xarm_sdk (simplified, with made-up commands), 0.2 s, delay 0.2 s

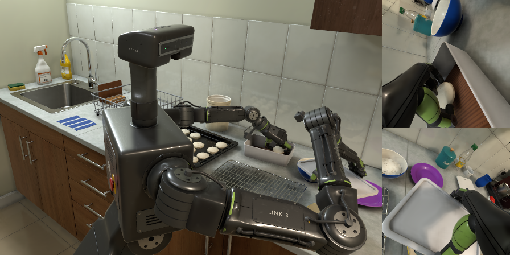R 557 -123 1073, 1 -1 -100, 100 -5 1, 96, tips 16 -26 115, 22 120 115, 4 120 117, -12 119 115, -28 112 97. L 694 307 920, 40 20 -89, -59 80 -9, 30, tips 16 -16 107, 16 -78 108, 6 -45 62, -10 -43 56, -22 -41 51. Base. Camera -145 -723 1575, 35 85 -40, 93 -36 3
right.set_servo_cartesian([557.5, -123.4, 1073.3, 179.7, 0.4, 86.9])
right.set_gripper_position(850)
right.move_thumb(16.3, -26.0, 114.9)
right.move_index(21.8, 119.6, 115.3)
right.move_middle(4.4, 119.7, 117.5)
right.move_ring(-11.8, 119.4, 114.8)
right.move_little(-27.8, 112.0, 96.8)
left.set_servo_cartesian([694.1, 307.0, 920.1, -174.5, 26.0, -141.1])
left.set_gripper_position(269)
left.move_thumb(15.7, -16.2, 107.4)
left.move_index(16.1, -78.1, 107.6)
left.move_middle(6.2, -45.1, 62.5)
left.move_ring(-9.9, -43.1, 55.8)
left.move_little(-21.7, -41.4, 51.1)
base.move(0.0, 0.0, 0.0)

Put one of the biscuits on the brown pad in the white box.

right.set_servo_cartesian([557.4, -123.3, 1073.4, 179.7, 0.4, 86.9])
right.move_thumb(13.2, -23.0, 116.0)
right.move_index(22.3, 110.5, 119.3)
right.move_middle(4.5, 113.7, 119.2)
right.move_ring(-11.7, 112.6, 117.7)
right.move_little(-27.7, 112.1, 97.1)
left.set_servo_cartesian([693.9, 307.0, 906.0, -174.4, 26.1, -141.1])
left.set_gripper_position(136)
left.move_thumb(14.7, -21.2, 106.4)
left.move_index(16.8, -72.3, 105.9)
left.move_middle(6.2, -44.4, 63.3)
left.move_ring(-10.1, -43.4, 55.6)
left.move_little(-21.3, -41.3, 51.1)
base.move(-0.1, 0.0, 0.0)
